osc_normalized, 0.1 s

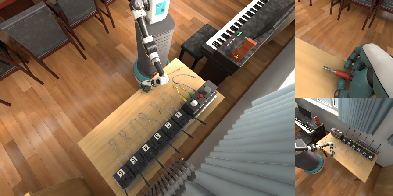R 530 -361 0, 20 -39 -90, -89 -46 0, 13, tips 17 27 106, 18 67 108, 6 43 75, -10 41 66, -22 39 60. Base. Camera 1017 -540 1199, -32 14 -94, 41 91 0

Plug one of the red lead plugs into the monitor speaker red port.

[0.000, -0.001, -0.008, 0.000, 0.000, 0.000, 0.74, 0.000, 0.000, 0.000, 0.000, 0.000, 0.000, 0.000, 0.000, 0.000, 0.000, 0.000, 0.000, 0.000, 0.000, 0.000, 0.000, 0.000, 0.000]
